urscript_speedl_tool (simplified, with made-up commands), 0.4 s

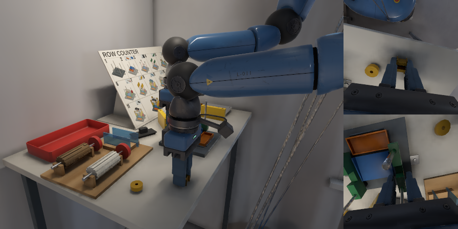R 12 268 626, 0 100 0, -48 0 -88, 25. L 29 312 440, 0 100 0, -44 0 -90, 20. Base. Camera 326, 1 34 94, 100 -2 0

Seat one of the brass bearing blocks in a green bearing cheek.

right: speedl(in_tool([-0.001, 0.000, -0.026, 0.00, 0.00, 0.00]), a=5)
right: rq_move(190)
left: speedl(in_tool([0.000, 0.000, 0.000, 0.00, 0.00, 0.00]), a=5)
left: rq_move(228)
set_base([0.000, 0.000, 0.000])
